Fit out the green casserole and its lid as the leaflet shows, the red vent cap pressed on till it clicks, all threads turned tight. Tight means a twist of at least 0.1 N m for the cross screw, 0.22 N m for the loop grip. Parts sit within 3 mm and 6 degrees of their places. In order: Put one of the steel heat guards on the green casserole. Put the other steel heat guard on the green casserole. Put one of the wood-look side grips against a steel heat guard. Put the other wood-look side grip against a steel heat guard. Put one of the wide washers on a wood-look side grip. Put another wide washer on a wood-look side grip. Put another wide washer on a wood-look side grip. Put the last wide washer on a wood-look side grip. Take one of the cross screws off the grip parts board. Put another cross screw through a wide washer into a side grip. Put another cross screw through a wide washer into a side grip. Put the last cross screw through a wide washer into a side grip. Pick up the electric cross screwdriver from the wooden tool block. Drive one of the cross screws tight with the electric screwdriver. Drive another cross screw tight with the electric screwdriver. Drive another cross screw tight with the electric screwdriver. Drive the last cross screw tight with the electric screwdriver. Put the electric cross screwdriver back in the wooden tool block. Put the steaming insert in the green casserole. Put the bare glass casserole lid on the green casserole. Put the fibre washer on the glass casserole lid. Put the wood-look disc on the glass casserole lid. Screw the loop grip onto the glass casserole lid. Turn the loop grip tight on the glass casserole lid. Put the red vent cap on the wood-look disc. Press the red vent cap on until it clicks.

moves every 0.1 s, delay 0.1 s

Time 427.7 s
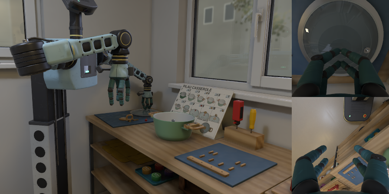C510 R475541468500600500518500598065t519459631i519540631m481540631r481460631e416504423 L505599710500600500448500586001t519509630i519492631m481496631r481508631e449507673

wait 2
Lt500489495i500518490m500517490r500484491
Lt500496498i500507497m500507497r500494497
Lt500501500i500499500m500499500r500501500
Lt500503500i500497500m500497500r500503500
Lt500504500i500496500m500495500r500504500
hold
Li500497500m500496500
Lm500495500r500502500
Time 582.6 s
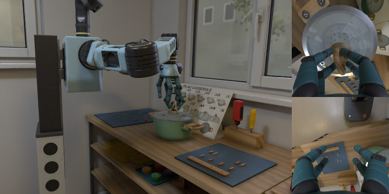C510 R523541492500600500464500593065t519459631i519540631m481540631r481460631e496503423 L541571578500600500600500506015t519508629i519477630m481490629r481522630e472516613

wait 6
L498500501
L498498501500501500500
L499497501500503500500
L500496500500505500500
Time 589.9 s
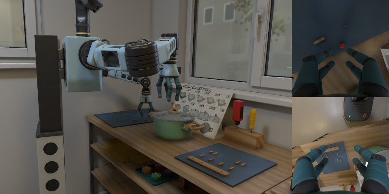C510 R523541492500600500464500593065t519459631i519540631m481540631r481460631e496503422 L501598648500600500600500503028t519522631i519478631m481478631r481522631e428522649

L499500499
hold
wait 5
L502506499
L504513498
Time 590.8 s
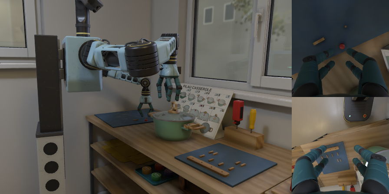C510 R523541492500600500464500593065t519459631i519540631m481540631r481460631e496503422 L501598648500600500600500503028t519522631i519478631m481478631r481522631e428522649

L504520498
L502522499
L500520499
L499516499
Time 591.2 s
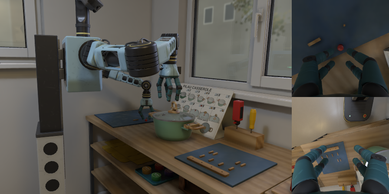C510 R523541492500600500464500593065t519459631i519540631m481540631r481460631e496503422 L503604647500600500600500503028t519522631i519478631m481478631r481522631e430525647

L499510499
hold
hold
Lt500495500i500504500m500505500r500495500
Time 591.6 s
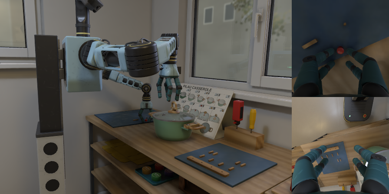C510 R523541492500600500464500593065t519459631i519540631m481540631r481460631e496503422 L503608647500600500600500503028t519522631i519478631m481478631r481522631e431526647

hold
Lt500494500i500504500m500505500r500495500
Lt500495500i500504500m500505500r500495500
Lt500495500i500504500m500505500r500495500
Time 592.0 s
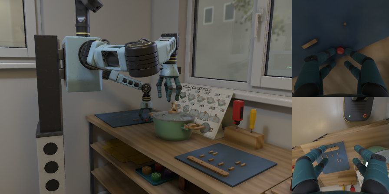C510 R523541492500600500464500593065t519459631i519540631m481540631r481460631e496503422 L503608647500600500600500503018t519516631i519482631m481483631r481517631e431526647

Lt500495500i500504500m500505500r500495500
Lt500494500i500504500m500505500r500495500
Lt500500499i500499500m500505500r500495500
Lt500500499m500505500r500495500
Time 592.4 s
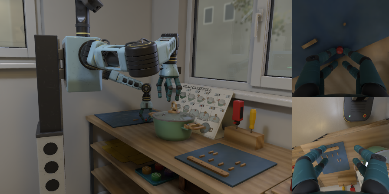C510 R523541492500600500464500593065t519459631i519540631m481540631r481460631e496503422 L503607647500600500600500503014t519513632i519483632m481488631r481511631e431526647

Lm500505500r500495500
Lm500505500r500495500
Li500501500m500501500r500499500
Lt500492497i500513496m500511494r500489494
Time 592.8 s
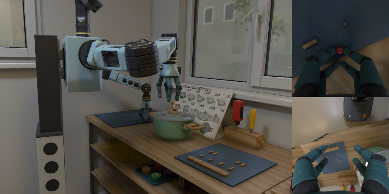C510 R523541492500600500464500593065t519459631i519540631m481540631r481460631e496503422 L503608647500600500600500503015t519514631i519483631m481492632r481507631e431526647

Lt500485493i500524489m500522487r500478487
L499500500t500480489i500531483m500529480r500472480
Lt500483492i500526487m500524485r500476485
Lt500490497i500517493m500516492r500485492
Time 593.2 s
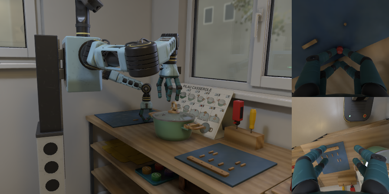C510 R523541492500600500464500593065t519459631i519540631m481540631r481460631e496503422 L503608647500600500600500503010t519511629i519485630m481495630r481505630e431526647

Lt500493498i500513495m500512494r500489494
hold
Lm500512494
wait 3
L500500499
hold
hold
